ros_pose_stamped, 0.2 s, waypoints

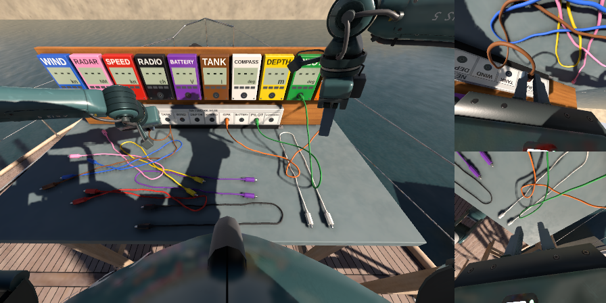R 425 -233 202, -9 -17 -98, 89 -46 0, 31. L 564 271 91, 60 18 -78, -28 96 0, 13. Base. Head 0 46. Camera 110 0 440, 70 0 -72, 0 -100 0
right_pose: {position: {x: 0.4251, y: -0.2326, z: 0.2019}, orientation: {x: 0.849, y: 0.519, z: -0.083, w: 0.051}}
right_gripper: {position: 0.0308}
left_pose: {position: {x: 0.5639, y: 0.2705, z: 0.0907}, orientation: {x: -0.134, y: 0.934, z: 0.049, w: 0.328}}
left_gripper: {position: 0.0128}
base: {forward: 0.0000, left: 0.0000, turn_left: 0.000}
head: {pan: -0.001, tilt: 0.801}

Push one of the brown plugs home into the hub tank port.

right_pose: {position: {x: 0.3844, y: -0.2282, z: 0.1800}, orientation: {x: 0.927, y: 0.363, z: -0.091, w: 0.038}}
left_pose: {position: {x: 0.5943, y: 0.2479, z: 0.0692}, orientation: {x: -0.030, y: 0.927, z: 0.012, w: 0.374}}
left_gripper: {position: 0.0000}
